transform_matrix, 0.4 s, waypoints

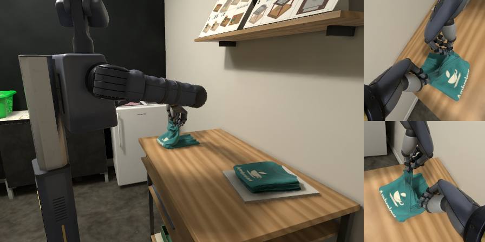R 539 113 933, -14 5 -99, 95 27 -12, 0, tips 15 41 125, 21 55 126, 5 56 126, -13 48 121, -28 50 109. L 581 227 943, -15 3 -99, -66 75 12, 0, tips 13 -48 122, 22 -47 124, 5 -55 126, -12 -47 121, -28 -49 109. Base. Camera -188 -952 1300, 57 78 -26, 81 -59 -1
right matrix: -0.265 0.954 -0.142 0.539 0.960 0.274 0.049 0.113 0.086 -0.123 -0.989 0.933; gripper: 0.000; thumb: 0.015 0.041 0.125; index: 0.021 0.055 0.126; middle: 0.005 0.056 0.126; ring: -0.013 0.048 0.121; little: -0.028 0.050 0.109
left matrix: -0.741 -0.655 -0.149 0.581 -0.666 0.745 0.033 0.227 0.090 0.124 -0.988 0.943; gripper: 0.000; thumb: 0.013 -0.048 0.122; index: 0.022 -0.047 0.124; middle: 0.005 -0.055 0.126; ring: -0.012 -0.047 0.121; little: -0.028 -0.049 0.109
base: 0.000 0.000 0.000

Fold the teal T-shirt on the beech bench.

right matrix: -0.264 0.951 -0.161 0.561 0.960 0.276 0.055 0.106 0.097 -0.140 -0.985 0.910; thumb: 0.020 0.082 0.101; index: 0.019 0.032 0.115; middle: 0.005 0.042 0.120; ring: -0.013 0.048 0.122
left matrix: -0.733 -0.659 -0.169 0.605 -0.672 0.739 0.034 0.220 0.103 0.139 -0.985 0.919; thumb: 0.020 -0.081 0.102; index: 0.019 -0.029 0.114; middle: 0.005 -0.042 0.120
